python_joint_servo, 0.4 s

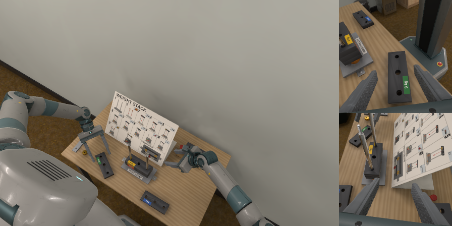R joints 49 39 -77 102 -105 49 -32, 544 -45 945, 6 61 -79, 100 -9 0, 72. L joints 45 54 -96 73 -48 60 -128, 390 315 810, -34 -67 -66, -89 45 1, 82. Torso joints 921. Base. Camera 81 -188 2047, 52 22 -83, 51 -85 9
right.servo_j([0.863, 0.676, -1.352, 1.776, -1.826, 0.850, -0.550])
right.gripper.move(0.072)
left.servo_j([0.787, 0.938, -1.673, 1.272, -0.839, 1.050, -2.229])
left.gripper.move(0.082)
torso.move(0.921)
base.move(0.000, 0.000, 0.000)

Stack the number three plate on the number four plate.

left.servo_j([0.778, 0.907, -1.667, 1.211, -0.836, 1.108, -2.297])
